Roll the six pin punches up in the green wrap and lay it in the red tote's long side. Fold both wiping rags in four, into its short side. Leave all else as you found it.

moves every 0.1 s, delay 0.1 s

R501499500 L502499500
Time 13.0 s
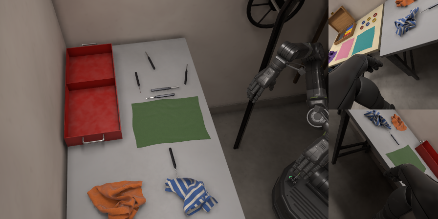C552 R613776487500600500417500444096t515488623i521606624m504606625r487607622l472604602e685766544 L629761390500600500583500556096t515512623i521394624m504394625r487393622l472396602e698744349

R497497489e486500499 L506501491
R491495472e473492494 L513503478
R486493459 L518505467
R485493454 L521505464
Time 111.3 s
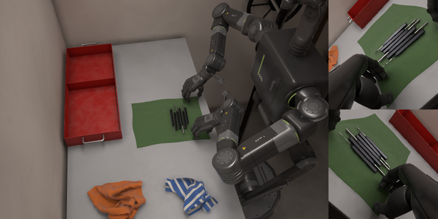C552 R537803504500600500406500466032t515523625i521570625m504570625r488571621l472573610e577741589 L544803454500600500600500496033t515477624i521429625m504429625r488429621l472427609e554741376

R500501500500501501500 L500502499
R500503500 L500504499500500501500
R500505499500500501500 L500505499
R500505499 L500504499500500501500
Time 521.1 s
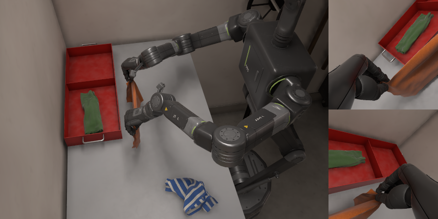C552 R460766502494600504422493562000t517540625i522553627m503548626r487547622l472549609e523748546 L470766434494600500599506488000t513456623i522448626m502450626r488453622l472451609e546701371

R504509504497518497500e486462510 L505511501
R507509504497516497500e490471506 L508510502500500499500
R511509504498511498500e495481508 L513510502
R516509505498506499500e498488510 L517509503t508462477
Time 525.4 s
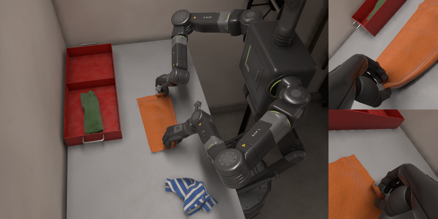C552 R499799510500600500441500581031t515523625i521571626m504568625r487567622l472572610e524734564 L511800440500600500599500488029t515475624i521430625m504431625r487431622l472429609e552722365

Rl500501500 L501499500500500500500t500499501l500499500
L501499500
Li500501500
R501498500
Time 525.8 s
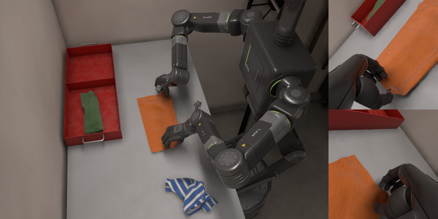C552 R498799510500600500441500581035t515522625i521572626m504572626r487571621l472574609e524734564 L511800440500600500599500488032t515476625i521430625m504430625r488429622l472428609e552722365

hold
R502498500
L501498500
R502498501 L502498500
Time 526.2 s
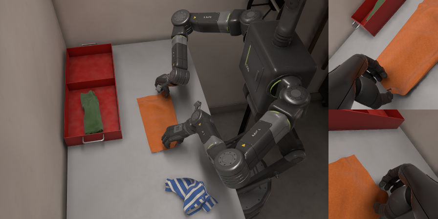C552 R499798509500600500441500581035t515522625i521572626m504572626r487571621l472574609e524734564 L511800440500600500599500488031t515476625i521430625m504430625r488429622l472428609e552722365

hold
R501498501 L502498501
R501498501
hold
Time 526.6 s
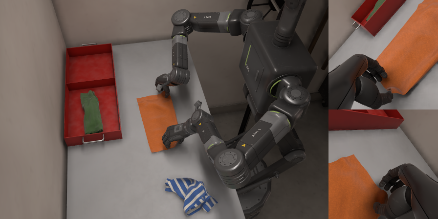C552 R499798510500600500441500581035t515522625i521572626m504572626r487571621l472574609e524734565 L512800440500600500599500488031t515476625i521430625m504430625r488429622l472428609e552722365

R502498501 L501498500
hold
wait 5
R501499499 L502499500
hold
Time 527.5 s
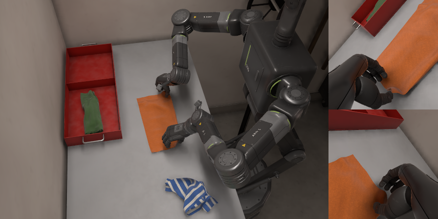C552 R499798510500600500441500581035t515522625i521572626m504572626r487571621l472574609e524734565 L512800440500600500599500488031t515476625i521430625m504430625r488429622l472428609e552722364

hold
hold
R503491503e497488502 L502492500
R504483505e496478504 L504484500e499488499
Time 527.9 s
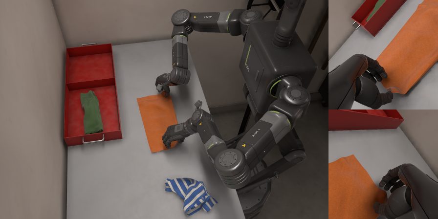C552 R499798510500600500441500581035t515522625i521572626m504572626r487571621l472574609e524732565 L512800440500600500599500488031t515476625i521430625m504430625r488429622l472428609e552721364

R502478507500499500500 L504480502
R500480508500496501500 L503481503
R497484508501490502500e505492514 L501486503
R495486508501485503500 L500489503500501500500
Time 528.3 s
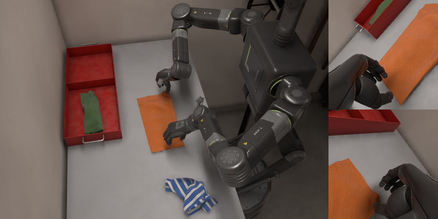C552 R500790513499600500438499578035t515522625i521572626m504572626r487571621l472574609e524726569 L513793440500600500599500488031t515476625i521430625m504430625r488429622l472428609e552717364

R493488508501482503500 L499492504
R492489508502482504500 L499492504500501501500
R491489508502481504500 L499492504500501501500
R491489508501481504500 L498492504500501501500
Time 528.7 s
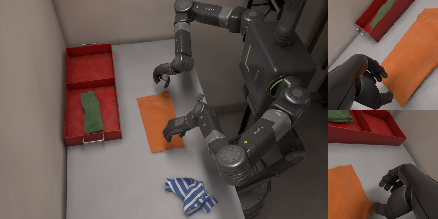C552 R496786516494600502421494561035t515522625i521572626m504572626r487571621l472574609e528722577 L512789442499600500599501487031t515476625i521430625m504430625r488429622l472428609e552715364

R491489509501481504500 L498492504500501501500
R492490509501482504500 L498492504500501501500
R492489508502482504500 L498492504
R491489508501481504500e519488523 L498492503500501501500
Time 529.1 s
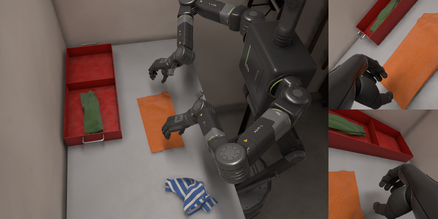C552 R492782519489599501408489538035t515522625i521572626m504572626r487571621l472574609e535718586 L511787443498600500599502486031t515476625i521430625m504430625r488429622l472428609e551714365

R491489508501481503500 L498492503
R491489508501482503500 L499493504500501501500
R491489508501482504500 L498493504
R491489509501482504500 L498493503500501500500
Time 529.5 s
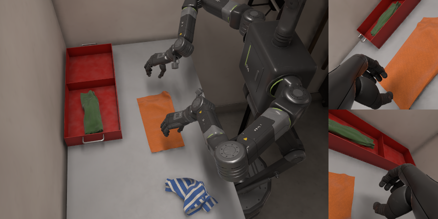C552 R488778523484599500402484513035t515522625i521572626m504572626r487571621l472574609e543714594 L510784445497600500599503484031t515476625i521430625m504430625r488429622l472428609e550713366

R491489509501481504500 L498492503500501500500
R492490508501483504500 L499492503500501501500
R495493505501489503500 L500495502
hold
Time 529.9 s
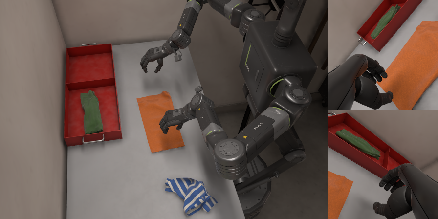C552 R484774526479598497403479488035t515522625i521572626m504572626r487571621l472574609e551713601 L509781447497600500599503483031t515476625i521430625m504430625r488429622l472428609e549711367

R500498499500499500500
hold
L501499499
hold
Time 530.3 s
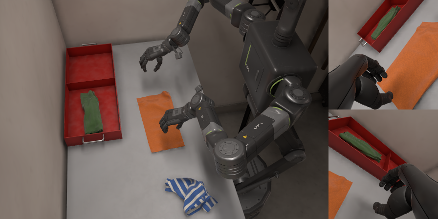C552 R484774527479598497403479486035t515522625i521572626m504572626r487571621l472574609e552713601 L509781447497600500599503483031t515476625i521430625m504430625r488429622l472428609e549711367

hold
R502499499
R502499498
hold
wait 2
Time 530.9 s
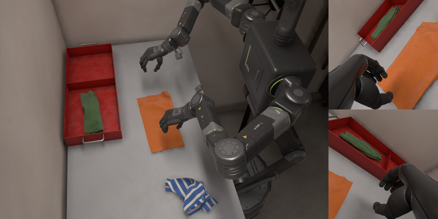C552 R484774526479598497403479486035t515522625i521572626m504572626r487571621l472574609e551713601 L509781447497600500599503483031t515476625i521430625m504430625r488429622l472428609e549711367

R496498502496496502500 L499501519500501501500t500502499i500498500m500498500r500498500l500498500e485500518
R491497506491492504500 L497503539500502501500e473504533
R488497510489491505500 L496504552500503501500m500499500e468508544
R488497511488491506500 L495503551501503501500t500501500e473507544
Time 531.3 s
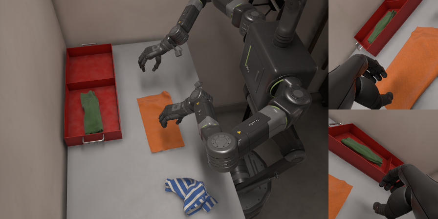C552 R481773528476596486406473480035t515522625i521572626m504572626r487572621l472574609e557713604 L508782459496600500598504481035t515478624i521428625m504428625r488427622l472426609e541713378

R488497509489490506500 L496503550
R489496508489490506500 L496503549501502502500
R490496506489490506500 L497504549500502502500
R490497505488491505500 L497505547500503502500e486509546
